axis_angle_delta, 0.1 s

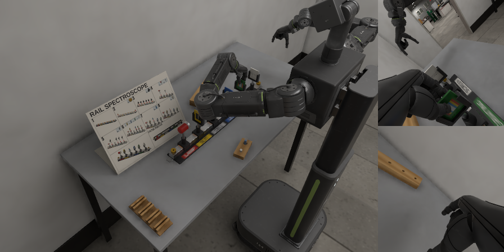R 442 -392 210, 0 1 -100, 100 0 0, 52, tips 13 -4 105, 12 83 105, 6 36 62, -8 34 55, -18 33 50. L 432 -29 157, -1 -8 -100, 10 99 -8, 3, tips 14 -31 105, 21 -48 106, 6 -46 106, -8 -36 47, -18 -36 42. Base. Camera -248 1074 1113, 48 -52 -71, -73 -68 -1

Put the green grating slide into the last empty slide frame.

right position: 0.0 0.0 0.0; rotation: -0.98 -0.20 0.01 0.1; gripper: 5.2; thumb: 0.0 0.0 0.0; index: 0.0 0.0 0.0; middle: 0.0 0.0 0.0; ring: 0.0 0.0 0.0; little: 0.0 0.0 0.0
left position: 0.0 0.5 2.8; rotation: 0.04 0.02 1.00 0.8; gripper: 1.0; thumb: 0.0 0.5 0.0; index: 0.0 -0.5 -0.1; middle: 0.0 -0.6 0.0; ring: 0.0 0.0 0.1; little: 0.0 0.0 0.1
base: 0.0 0.0 0.0
